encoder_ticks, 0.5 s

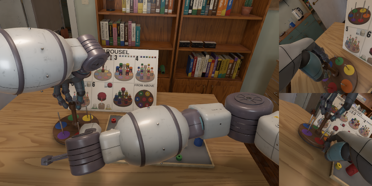R joints 118 -3 -95 100 29 -99 102, 671 313 8, 29 2 -96, 96 -1 29, 0, tips 44 96 117, 40 136 150, 8 50 80. L joints 150 53 -115 102 68 -95 109, 795 389 130, 0 1 -100, -44 -90 -1, 25, tips 21 -33 153, 35 -76 155, 9 -81 155. Torso joints 280. Camera 181 204 530, 86 -10 -50, -10 -99 3
3391,2008,966,3183,2375,924,3205,0,44,96,117,40,136,150,8,50,80,3759,2653,742,3205,2821,964,3290,25,21,-33,153,35,-76,155,9,-81,155,280

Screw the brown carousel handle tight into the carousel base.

3388,2008,969,3175,2390,928,3197,0,44,96,117,39,128,153,8,49,80,3760,2689,750,3236,2789,1029,3198,4,24,-58,147,32,-63,151,9,-68,151,280
